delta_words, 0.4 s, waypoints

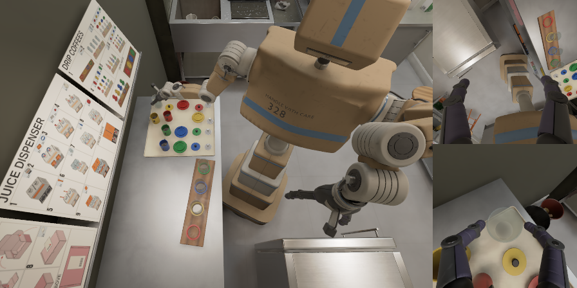R -392 1056 888, -54 76 35, 55 0 84, 70, tips 0 -44 147, 0 43 147. L 270 576 103, 0 100 0, -88 0 47, 126, tips 0 75 146, 0 -74 147. Base. Camera 1134, 0 89 46, 100 0 0

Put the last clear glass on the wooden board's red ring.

R down 3 close 7t500505500i500495500 L right 0 tipaway 0 B500500500
